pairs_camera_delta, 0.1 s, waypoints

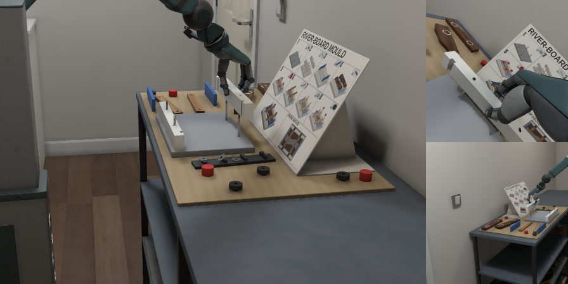R 55 -137 1596, -4 93 36, 92 -11 37, 20, tips 16 29 125, 21 64 125, 4 62 125. Base. Camera 1405, 2 -94 -34

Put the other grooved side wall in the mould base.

position x=-1 y=+9 z=+3 rotation rx=+0.0 ry=-0.2 rz=-0.3 grip=-14 thumb thumb_x=+1 thumb_y=+11 thumb_z=-3 index index_x=-1 index_y=-8 index_z=-3 middle middle_x=+0 middle_y=-3 middle_z=-1 | base forward=+0 left=+0 turn_left=+0.0
